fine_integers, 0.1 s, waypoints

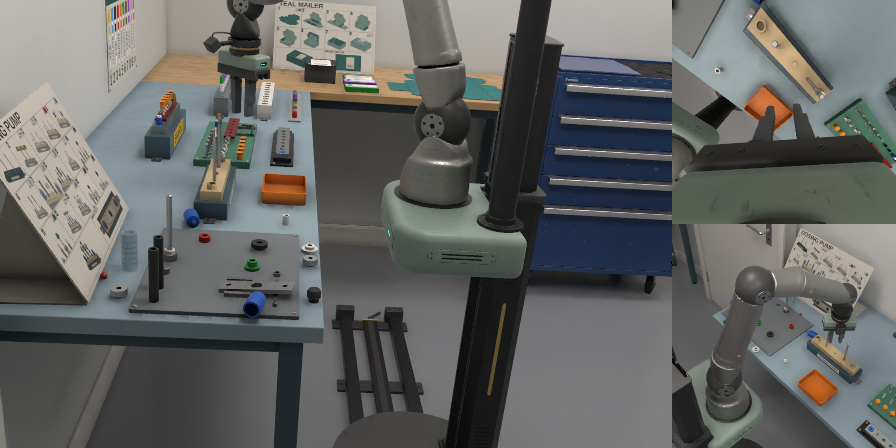R 453 -117 196, 0 0 -100, 77 -64 0, 26. Base. Camera 348 1527 598, -7 -93 -37, -100 4 7
45326,-11722,19616,28450,13296,-33,2579,0,0,0

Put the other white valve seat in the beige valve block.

43508,-9335,18508,28425,13282,-19,2579,-11,-42,0
